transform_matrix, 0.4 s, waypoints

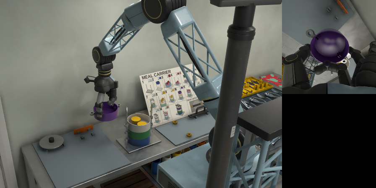R 702 153 213, 0 0 -100, 62 -78 0, 115, tips 0 -69 178, 30 123 158, 0 69 177, -30 -25 119. Base. Camera -506 774 972, 74 -51 -45, -56 -83 2
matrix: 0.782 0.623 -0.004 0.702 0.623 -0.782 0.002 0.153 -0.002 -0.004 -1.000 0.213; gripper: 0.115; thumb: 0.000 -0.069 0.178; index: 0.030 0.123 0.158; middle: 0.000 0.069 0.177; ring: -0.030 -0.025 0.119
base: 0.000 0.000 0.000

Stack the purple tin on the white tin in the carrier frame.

matrix: 0.782 0.623 -0.010 0.690 0.623 -0.782 -0.001 0.092 -0.008 -0.005 -1.000 0.289; gripper: 0.100; thumb: 0.000 -0.063 0.178; index: 0.030 0.122 0.159; middle: 0.000 0.058 0.178
